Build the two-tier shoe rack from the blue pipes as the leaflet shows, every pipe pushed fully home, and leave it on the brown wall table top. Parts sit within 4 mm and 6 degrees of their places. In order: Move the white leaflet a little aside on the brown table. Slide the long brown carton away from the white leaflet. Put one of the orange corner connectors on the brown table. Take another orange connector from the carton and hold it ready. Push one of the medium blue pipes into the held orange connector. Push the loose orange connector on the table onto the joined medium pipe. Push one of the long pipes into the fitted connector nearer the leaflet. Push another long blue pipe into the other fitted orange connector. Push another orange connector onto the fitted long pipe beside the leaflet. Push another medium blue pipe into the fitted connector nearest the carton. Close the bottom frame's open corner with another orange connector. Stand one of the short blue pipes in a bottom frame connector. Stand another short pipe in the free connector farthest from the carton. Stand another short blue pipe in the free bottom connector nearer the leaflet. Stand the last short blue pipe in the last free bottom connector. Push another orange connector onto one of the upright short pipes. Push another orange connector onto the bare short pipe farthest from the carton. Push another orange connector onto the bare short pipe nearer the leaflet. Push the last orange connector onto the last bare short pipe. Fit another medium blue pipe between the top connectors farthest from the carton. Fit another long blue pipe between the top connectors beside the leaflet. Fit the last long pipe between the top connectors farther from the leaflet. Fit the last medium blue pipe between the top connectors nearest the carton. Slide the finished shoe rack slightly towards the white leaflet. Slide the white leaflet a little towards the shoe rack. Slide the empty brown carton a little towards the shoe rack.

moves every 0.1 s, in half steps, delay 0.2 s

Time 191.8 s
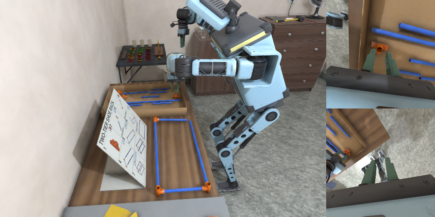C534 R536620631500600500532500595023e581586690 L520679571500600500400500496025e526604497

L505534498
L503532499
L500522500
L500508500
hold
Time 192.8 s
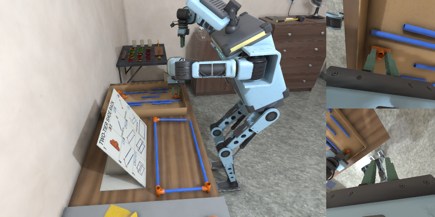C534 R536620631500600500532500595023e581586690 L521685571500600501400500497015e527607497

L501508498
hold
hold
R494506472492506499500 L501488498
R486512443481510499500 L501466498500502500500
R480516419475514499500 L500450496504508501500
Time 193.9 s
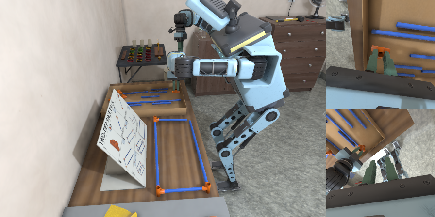C534 R530625607501596473546523586023e569584685 L520672568499600509401498516015e526599485

R474518400466516493500 L500458468527556513500e515500407
R474516402467516491500 L500458468528556517500e520502409
R476518403468516490500 L500460466527556519500
R475518404468514490500e453518467 L499458465527554523500
R478518412471512491500e457514466 L499458465529552526500
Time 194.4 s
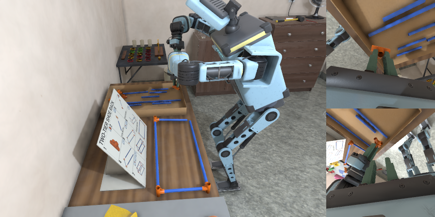C534 R523630579502584446561542567023e556587677 L520660558499593536425475561015e530600460

R483522423477510493500 L500458466528552528500
R491526441484506496500 L500458466526550532500
R496526460 L500456466526548534500
R499518480 L502460468525542535500e545514440
R500506494 L500466472522536532500
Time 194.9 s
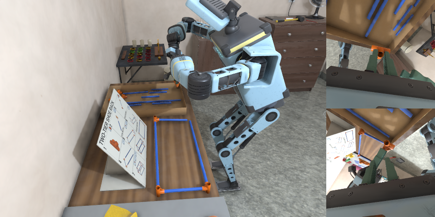C534 R519637559502571430569550552023e546591669 L520648549498580560471442576015e541604439

L499480485514522518500
L500496496504506506500
hold
hold
hold
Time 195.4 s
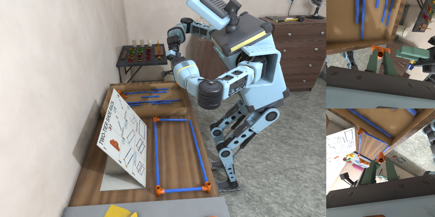C534 R519638557501571429569550552023e545591668 L520642544498571571499429571015e546606432

hold
hold
R499500497
hold
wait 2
R504508489
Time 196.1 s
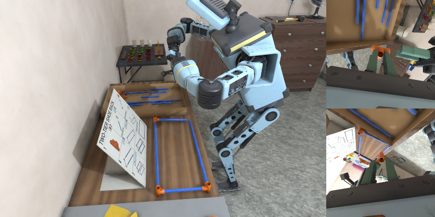C534 R519638557501571429569550552023e545591668 L520642544498571570499430571015e546606432

R509518478
R508520475
R503516480
R501514486
R500514489
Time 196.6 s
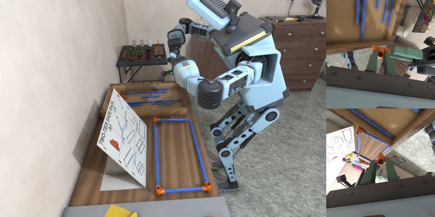C534 R520642552502571429569550552023e542591664 L520642544498571570499430571015e546606432

R501508492
hold
R500500500501500503500
R499500502501500503477
R500500500500500500500
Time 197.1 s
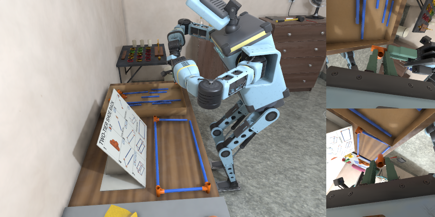C534 R520644550501571430569551552023e541591662 L520642544498571570499430571015e546606432

hold
hold
L497500501500500500500
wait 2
L499500502500500500511
hold
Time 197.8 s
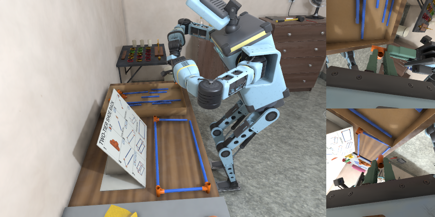C534 R520644550501571430569550552015e541591662 L520642544499571570499430571015e546606432

hold
hold
R500500500501502498500 L499498497
R504506491508514486500 L500486483
R509510482516526476500 L502474473
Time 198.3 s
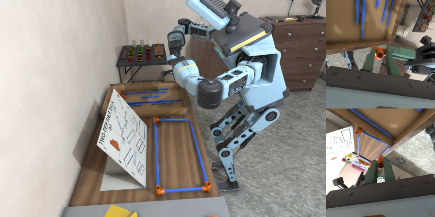C534 R520644550501571430569550552015e541591662 L520642544499571570499430571026e546606432

R508508484511520483500e485492479 L502480479
Re494532498
Re497552507
R499500504500500500500e498556506
Re499556504
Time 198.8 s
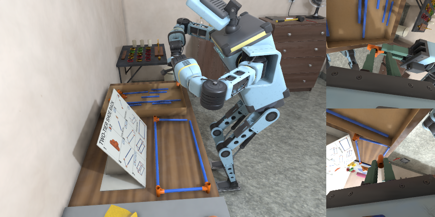C534 R522645547501576435581538545015e538594659 L520638540498571570499430571026e549605430

Re500550504
R500502500e500552500
Re501554498 L500500500500500500496
R506512485509516488500e487542473 L503496482500496496500
R514528465520536471500e467516440 L508494458497490490500
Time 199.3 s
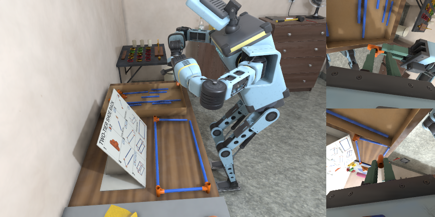C534 R522645548501576435581538545015e537609659 L520638540499571570499430571026e549605430

R518534449526550465500 L515510435495478479500
R518536447528554466500 L520534422493466469500e557498451
R517536451528556468500 L524548417490460464500e564500452
R518536453527558470500 L525550418491458462500e567504455
R519536452525560473500 L526552416491456462500e570506458
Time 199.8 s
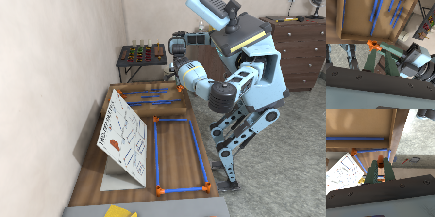C534 R525653537501588452599507514015e528609638 L523642525498574567472436571022e562605418

R517534451526560476500 L524552415490456464500e571504461
R517534451527562480500 L524552415490456466500
R519534452528562483500 L524552415491454467500
R518532453527564487500 L524552415491454469500
R518532453525564490500 L524552415491454469500
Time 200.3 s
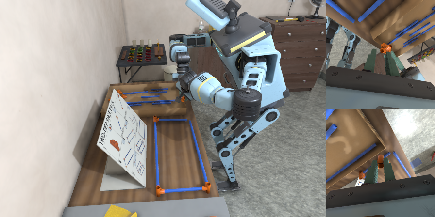C534 R530663523500597475589489456015e523608611 L530657502498581559426459553022e581606408

R517538455524560492500 L524550415491452469500
R515542456523556496500 L524550415490452470500
R512546470515540499500 L525552418489454472500
R505548487506518500500 L524550421490456475500
R501536498 L515548446494468483500
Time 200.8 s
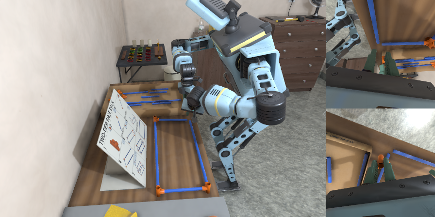C534 R534672512501600497554497416015e527610591 L536669480498586552403486519022e596606404

R499514502500500500500 L508546475497484492500
L502534490497494497500
hold
R500500500
hold
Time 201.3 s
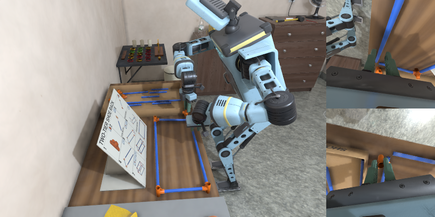C534 R535679511500600500547500412015e528614587 L540682468498589546400500495022e602606404

hold
L498512499
L496530500502500501500
L497534501
L498530499
